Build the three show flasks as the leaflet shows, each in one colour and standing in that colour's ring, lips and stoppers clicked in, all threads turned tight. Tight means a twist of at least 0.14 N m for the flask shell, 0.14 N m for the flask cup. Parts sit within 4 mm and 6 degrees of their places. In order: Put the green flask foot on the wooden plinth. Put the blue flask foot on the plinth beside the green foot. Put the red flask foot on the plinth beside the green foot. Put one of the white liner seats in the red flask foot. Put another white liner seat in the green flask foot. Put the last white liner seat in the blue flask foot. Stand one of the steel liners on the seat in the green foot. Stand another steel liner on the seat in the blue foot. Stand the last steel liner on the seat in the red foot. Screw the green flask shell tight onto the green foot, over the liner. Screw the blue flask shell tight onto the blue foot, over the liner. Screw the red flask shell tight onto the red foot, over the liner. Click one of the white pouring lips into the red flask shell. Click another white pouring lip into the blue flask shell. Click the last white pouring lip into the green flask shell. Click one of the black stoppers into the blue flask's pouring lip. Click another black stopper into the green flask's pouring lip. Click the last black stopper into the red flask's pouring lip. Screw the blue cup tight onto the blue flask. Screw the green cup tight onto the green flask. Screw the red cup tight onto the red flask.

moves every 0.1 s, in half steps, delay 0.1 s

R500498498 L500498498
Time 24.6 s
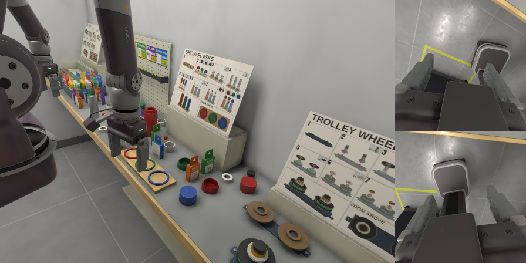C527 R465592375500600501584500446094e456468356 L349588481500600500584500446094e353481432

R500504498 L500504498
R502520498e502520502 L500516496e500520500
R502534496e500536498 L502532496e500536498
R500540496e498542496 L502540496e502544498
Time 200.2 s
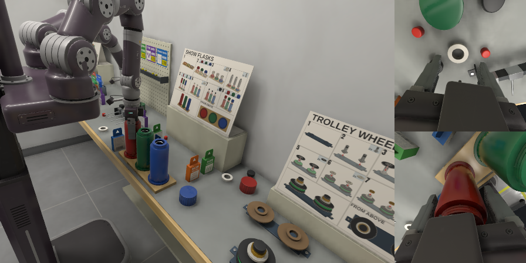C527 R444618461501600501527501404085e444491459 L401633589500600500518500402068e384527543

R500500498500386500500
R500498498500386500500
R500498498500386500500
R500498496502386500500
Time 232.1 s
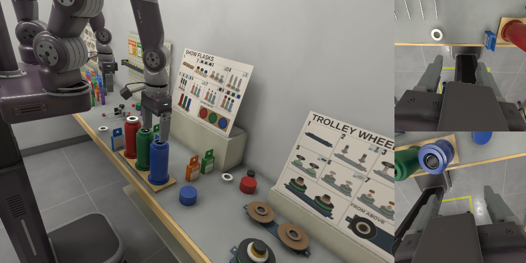C527 R479583401500600500567500426084e452462405 L405583500501600499554499416062e375464490

Re502498500 L422498576502488502500e472488538
L424500578502488502500
L424502576502486502500
L430500570502486502500
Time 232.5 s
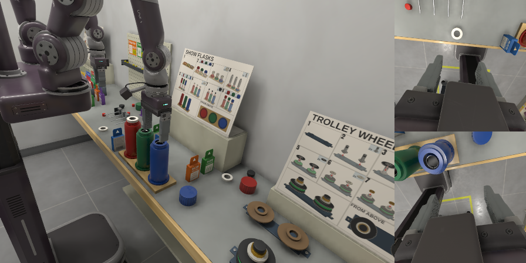C527 R479583401500600500567500426084e452462405 L390583516501600499562498421062e368462498

L443500557504490502500
L460500540504494504500
L479500519
hold
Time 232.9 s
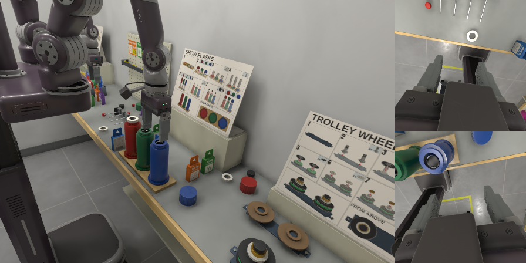C527 R479583401500600500567500426084e452462405 L379583527501600500567499426062e363462504

hold
L498500500500500500500
hold
B500499500
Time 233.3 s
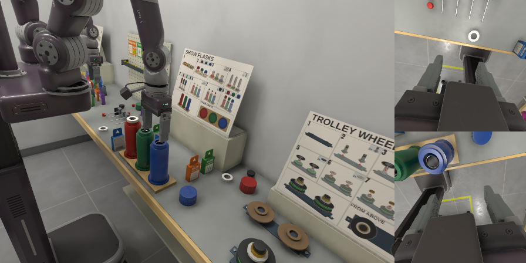C527 R479583401500600500567500426084e452462405 L379583527500600500567500426062e363463504

B500492500
B500482500
B500472500
B500462500
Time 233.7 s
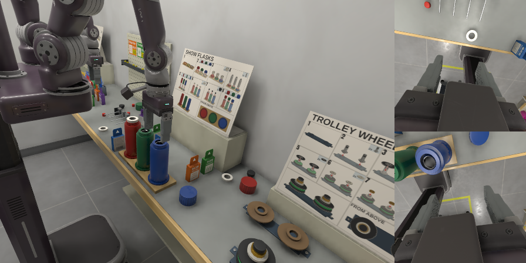C527 R481583398501600500567499426084e455462402 L381584524500600500567499426062e365463502

B500453499
B501445499
B501440500
B500436500
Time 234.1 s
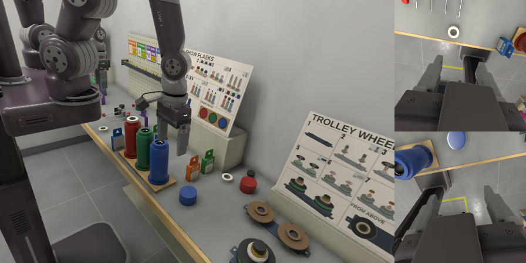C527 R495583382500600500567500426084e467462388 L396583508500600500567500425062e378463488

B500433500
B501432499
B501432499
B500435499
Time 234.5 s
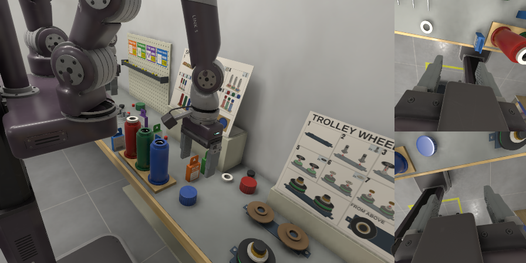C527 R514583361500600500567500426084e486462368 L415583487500600500567500425062e396463467

B500439500
B500446500
B500453500
B500462500
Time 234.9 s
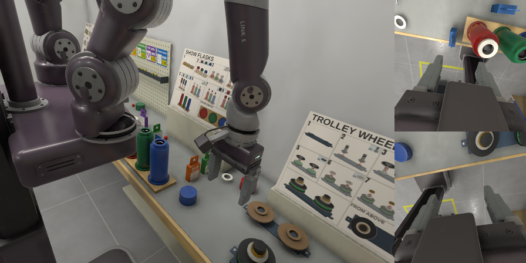C527 R531584342500600500567500426084e503462349 L432583469500600500567500425062e413463448

B501471500
B501482500
hold
hold
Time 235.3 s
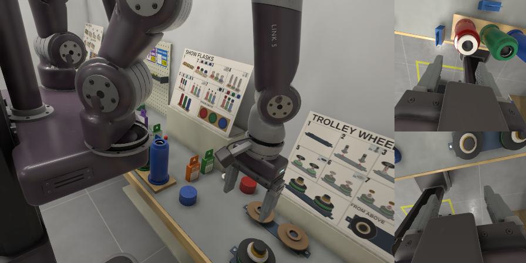C527 R538584335500600500567500426084e511461339 L439583461500600500567500425062e422463439

hold
hold
hold
hold
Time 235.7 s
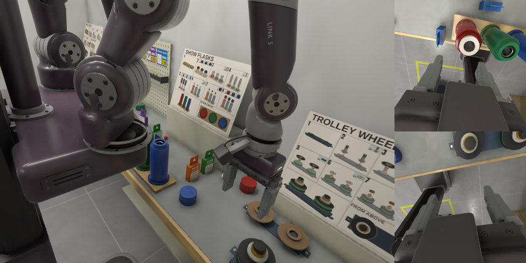C527 R537583335500600500567500426084e511462339 L438584462500600500567500425062e422463439

hold
hold
hold
R502512528500492500476 L481514517500500500506
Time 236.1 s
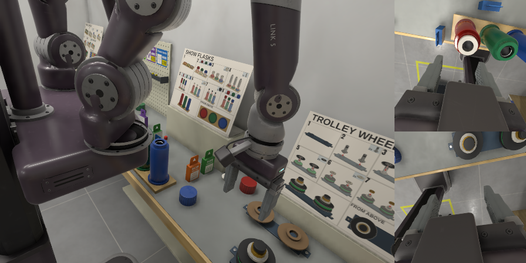C527 R538583335500600500567500426084e512462339 L439583461500600500567500425062e422463439

R505526556500484500500 L466532534
R510540582500478500500 L455548551
R511546598500476500500 L445558561500502500500
R512550604500476500500 L440562565
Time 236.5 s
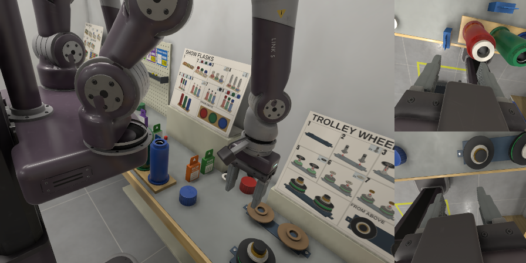C527 R540590348499600500575500434060e517465345 L432591469500600500566499425068e422467447

R512550604502476498500 L437564564
R512552602502476498500 L435562562502502500500
R512552602502478500500 L435562562
R512552602502480500500 L437562562
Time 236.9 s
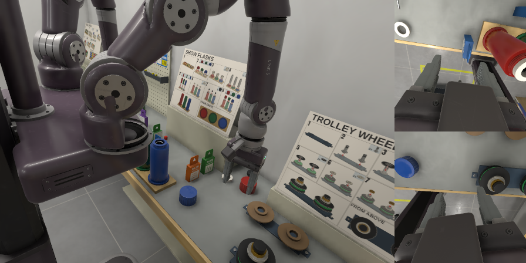C527 R543601369500600499585500448060e525475362 L419604483501600499565498424068e416478463

R512552602504482498500 L437562562502502502500
R514552603506482496500 L437562562
R514550605510478495500 L437562562
R514550605514478495500 L437562562
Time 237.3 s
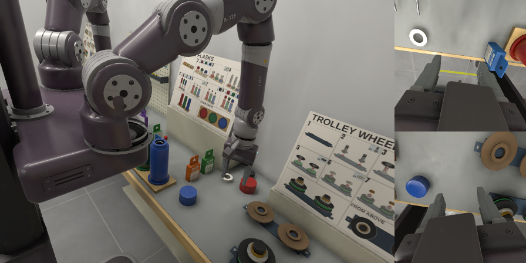C527 R545612391501600501592500460060e528487378 L407618496501600499565498424068e407492475

R514552605516478495500 L437562562502502502500
R516550605516478495500 L439560561
R516550607518480495500 L443558559
R516552605518482497500 L453548549
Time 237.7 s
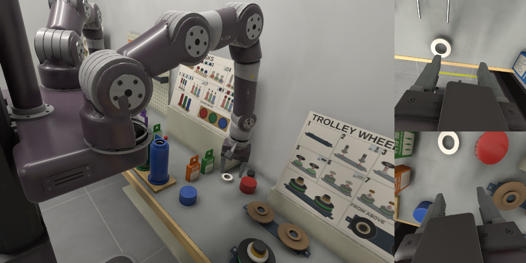C527 R548623413503599510597500475060e527500390 L394631509501600499564499423068e398507484

R515554599516484497500 L464536534504502502500
R512550577512488497500 L481518517
R509542552510492497500
R507524524
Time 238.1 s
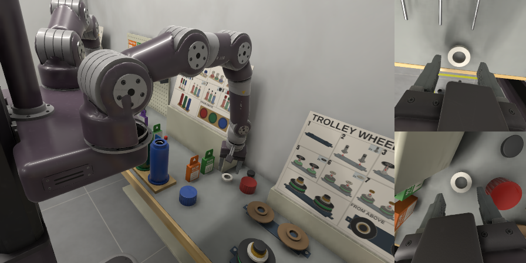C527 R550635431502598518599500485060e526515398 L388638515500600500563500423068e393517487

hold
L498498498
R500498500
hold
